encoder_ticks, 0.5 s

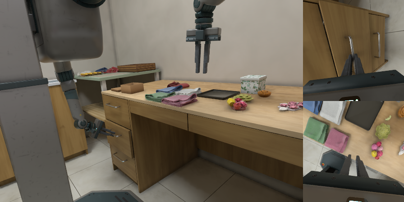R joints 99 49 -107 122 91 -73 57, 505 -216 892, 0 9 -100, 26 -96 -9, 20. L joints 22 53 -110 68 -70 -52 74, 410 512 433, 82 -3 -57, -57 2 -82, 10. Torso joints 666. Base. Camera -164 -670 962, 62 75 -23, 75 -65 -9
3175,2608,831,3441,3085,1212,2695,20,2303,2649,798,2817,1253,1451,2891,10,666,0,0,2048

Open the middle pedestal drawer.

3175,2608,831,3442,3085,1212,2696,20,2295,2654,796,2824,1251,1446,2883,0,666,0,0,2048
